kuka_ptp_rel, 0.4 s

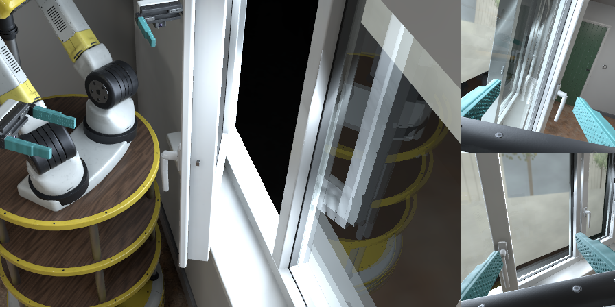R joints 26 -47 -34 131 59 63 77, 292 -333 1376, 98 21 -7, 22 -96 15, 110. L joints -7 -57 -17 140 56 45 103, 317 118 1376, 77 -64 -7, -63 -77 3, 110. Camera 1020 -1109 2355, -28 66 -70, 89 45 6

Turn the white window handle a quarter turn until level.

R: PTP_REL {A1 0.34, A2 -0.05, A3 1.80, A4 0.32, A5 -1.58, A6 -1.12, A7 1.89}
